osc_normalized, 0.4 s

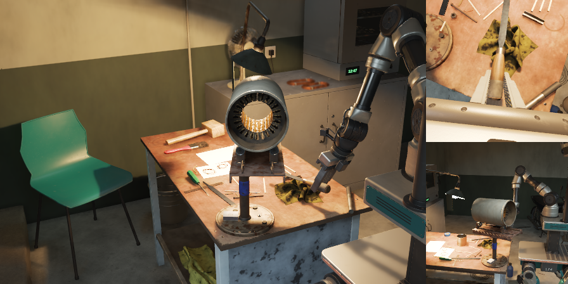R 438 76 81, 40 19 -90, 24 -97 -9, 29. Camera -844 960 868, 87 -33 -37, -37 -93 -4

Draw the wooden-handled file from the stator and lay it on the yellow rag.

[0.013, -0.055, -0.236, 0.009, -0.019, 0.047, 0.99]
